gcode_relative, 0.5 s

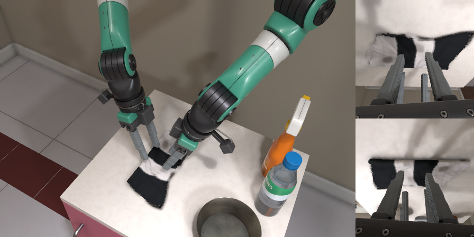R 152 -18 784, 4 34 -94, -99 14 1, 38. L 152 40 783, 5 -34 -94, 99 14 0, 38. Base. Camera 586 215 1451, -62 -24 -74, -43 90 7

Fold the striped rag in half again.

T1 G91 G1 X2.7 Y0.6 Z-20.7 A0.5 B0.0 C-2.2 S38.1
T2 G91 G1 X4.3 Y-4.6 Z-20.9 A-0.6 B0.0 C-2.1 S37.5
M100 (base) -0.2 -0.3 0.0
